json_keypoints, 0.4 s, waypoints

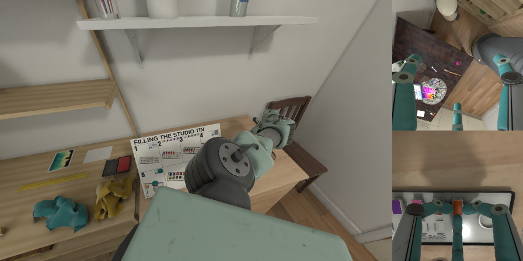R -168 -810 15, 10 -18 -98, -99 3 -11, 16, tips 0 -18 134, 15 10 134, -11 6 131. L 397 387 467, 0 0 -100, 0 -100 0, 142, tips 0 82 147, 71 -41 147, -71 -41 147. Base. Head -74 42. Camera 43 -84 683, 20 -71 -67, -96 -27 0
{"right": {"points": [-179.9, -787.6, 132.1, -150.0, -810.1, 16.6, -186.1, -808.9, 12.8], "thumb": [0.0, -18.3, 133.7], "index": [14.6, 10.0, 133.7], "middle": [-10.8, 6.1, 131.4]}, "left": {"points": [397.4, 387.1, 586.8, 397.1, 306.2, 466.7, 397.2, 468.3, 466.9], "thumb": [0.0, 82.0, 146.6], "index": [71.1, -41.0, 146.5], "middle": [-71.1, -41.0, 146.5]}, "base": [0.0, 0.0, 0.000], "head": [-1.300, 0.734]}

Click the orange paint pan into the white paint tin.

{"right": {"points": [-179.3, -786.9, 145.9, -153.0, -809.7, 30.1, -182.4, -808.7, 27.0], "thumb": [0.0, -14.8, 131.2], "index": [10.4, 5.9, 131.1], "middle": [-9.8, 6.1, 130.4]}, "left": {"points": [397.9, 389.7, 585.9, 397.7, 308.5, 466.0, 397.7, 470.6, 465.9]}, "base": [0.1, 0.1, 0.000]}
